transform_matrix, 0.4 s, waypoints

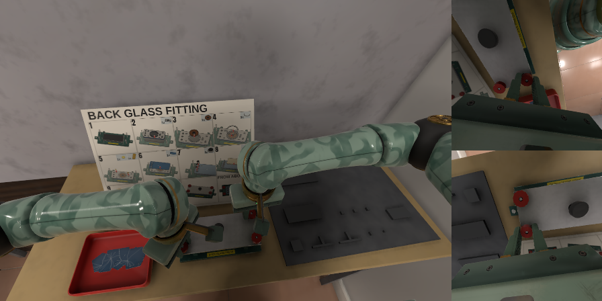R 354 -101 62, -1 0 -100, -8 100 0, 22. L 294 75 66, -1 0 -100, -85 53 1, 22. Base. Head -7 49. Camera 153 -9 547, 66 -8 -75, -12 -99 0
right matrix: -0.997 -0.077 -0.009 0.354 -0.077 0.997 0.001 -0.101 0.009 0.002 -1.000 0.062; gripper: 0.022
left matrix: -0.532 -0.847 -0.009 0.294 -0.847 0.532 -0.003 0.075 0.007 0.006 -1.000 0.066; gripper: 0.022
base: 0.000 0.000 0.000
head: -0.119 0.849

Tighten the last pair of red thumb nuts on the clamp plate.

right matrix: -0.983 -0.183 -0.008 0.354 -0.183 0.983 -0.001 -0.101 0.008 0.001 -1.000 0.064; gripper: 0.000
left matrix: -0.438 -0.899 -0.009 0.294 -0.899 0.438 -0.004 0.075 0.007 0.006 -1.000 0.065; gripper: 0.000
